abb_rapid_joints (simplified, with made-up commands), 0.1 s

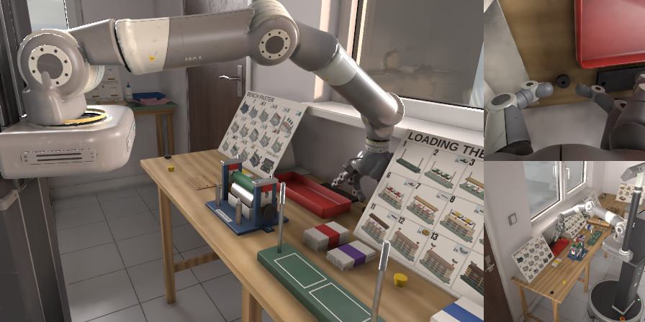R joints 7 76 27 53 -44 63 -99, 797 79 26, 5 7 -100, -14 99 7, 38, tips 0 -32 158, 30 124 157, 0 29 160, -30 124 157. Torso joints 755. Base. Camera 236 -723 463, 21 92 -32, 98 -22 2
MoveAbsJ [7.1,75.5,26.9,52.6,-44.4,62.8,-98.9], v10, fine, tool0;
g_MoveTo 37.7;
Set_thumb [0.0,-31.8,157.8];
Set_index [30.3,124.2,157.0];
Set_middle [0.0,29.2,160.2];
Set_ring [-30.3,124.5,156.9];
Set_torso [755.1];
Set_base [0.0,0.0,0.0];

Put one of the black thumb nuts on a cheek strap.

MoveAbsJ [7.0,77.0,26.7,52.4,-44.3,60.7,-98.4], v150, fine, tool0;
g_MoveTo 37.9;
Set_thumb [0.0,-32.0,157.9];
Set_index [30.3,123.7,157.6];
Set_middle [0.0,29.3,160.2];
Set_ring [-30.3,124.1,157.2];
Set_base [0.0,0.1,0.0];
